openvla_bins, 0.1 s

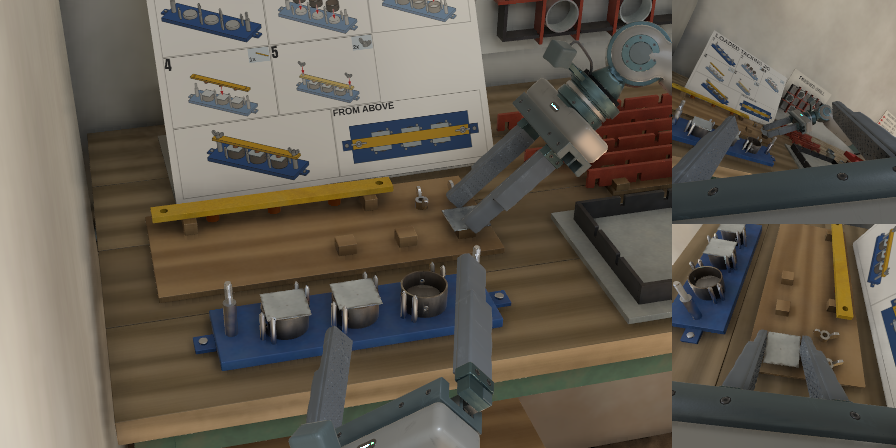R 154 -20 1314, -72 66 21, -25 -53 81, 45. L 53 70 900, 11 -65 75, 74 -45 -50, 128. Base. Camera 740, -1 -84 -54

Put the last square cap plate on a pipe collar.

125 126 117 128 128 128 82 128 128 128 128 128 128 255 128 128 128
